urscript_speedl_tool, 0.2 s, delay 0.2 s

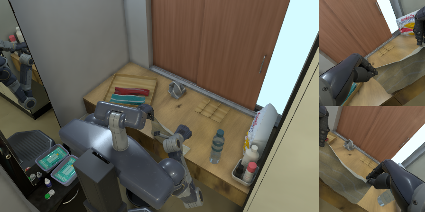R 102 1241 978, 8 93 37, 47 -36 80, 0, tips 15 43 125, 25 49 125, 5 53 126, -13 47 122, -28 49 110. L -60 1229 1098, 32 93 18, -66 36 -66, 0, tips 14 -49 123, 25 -45 124, 3 -50 127, -11 -46 120, -28 -49 109. Base. Camera 2235, -1 72 70, 100 1 0

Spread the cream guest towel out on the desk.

speedl(in_tool([-0.010, 0.031, 0.051, 0.10, -0.03, 0.00]), a=5) # right
rq_move(255) # right
set_thumb([0.000, 0.000, 0.000]) # right
set_index([0.000, 0.000, 0.000]) # right
set_middle([0.000, 0.000, 0.000]) # right
set_ring([0.000, 0.000, 0.000]) # right
set_little([0.000, 0.000, 0.000]) # right
speedl(in_tool([-0.013, -0.035, 0.055, -0.09, 0.01, -0.01]), a=5) # left
rq_move(255) # left
set_thumb([0.000, 0.000, 0.000]) # left
set_index([0.000, 0.000, 0.000]) # left
set_middle([0.000, 0.000, 0.000]) # left
set_ring([0.000, 0.000, 0.000]) # left
set_little([0.000, 0.000, 0.000]) # left
set_base([0.000, 0.000, 0.00])
